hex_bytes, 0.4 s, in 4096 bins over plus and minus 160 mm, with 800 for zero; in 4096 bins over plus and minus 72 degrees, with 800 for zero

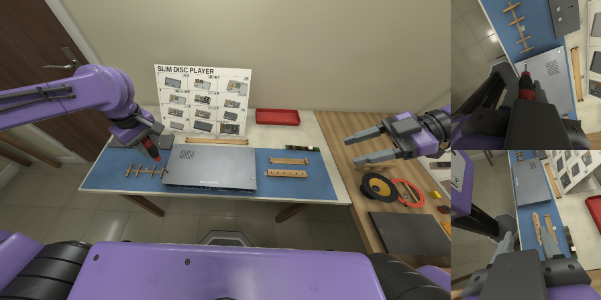R 344 331 227, -70 71 5, 7 0 100, 55. L -232 382 267, 0 100 0, 58 0 82, 30. Base. Head 2 55. Camera 590, 0 82 57, 100 0 0

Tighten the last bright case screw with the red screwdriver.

8008008008008008006947EF8248007FE7FDD83C77800800800800800
